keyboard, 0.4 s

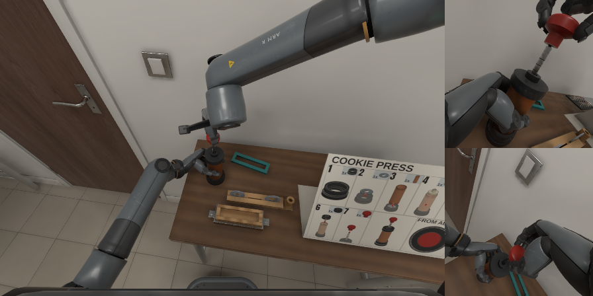R -30 455 392, 1 100 0, -22 0 97, 32, tips 16 22 123, 26 70 124, 6 71 124, -13 40 63. L -13 617 390, 89 44 -14, -18 4 -98, 36, tips 17 -17 123, 25 -67 124, 6 -72 124, -14 -43 56. Base. Head 0 53. Camera 698, 0 79 61, 100 0 0

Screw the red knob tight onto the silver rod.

R> d2 f2 w1 i1 e47 x15 ring 0 1 -3 L> x15
